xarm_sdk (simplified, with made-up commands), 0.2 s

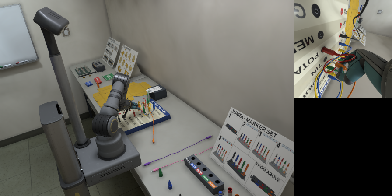R 398 464 93, 81 -7 -58, 8 100 0, 2, tips 15 28 90, 16 47 92, 5 38 52. Base. Camera -108 -1091 981, 31 84 -45, 90 -41 -14
arm.set_servo_cartesian([397.6, 463.6, 93.1, -179.5, 54.2, 175.6])
arm.set_gripper_position(18)
arm.move_thumb(15.1, 28.2, 90.2)
arm.move_index(15.7, 47.3, 91.8)
arm.move_middle(5.2, 37.7, 52.4)
base.move(0.0, 0.0, 0.0)

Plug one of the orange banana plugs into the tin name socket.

arm.set_servo_cartesian([397.2, 463.4, 83.3, -179.9, 54.0, 175.5])
arm.set_gripper_position(0)
arm.move_thumb(16.4, 43.2, 82.2)
arm.move_index(18.6, 32.3, 81.8)
arm.move_middle(5.2, 37.7, 53.1)
base.move(0.0, -0.1, 0.0)
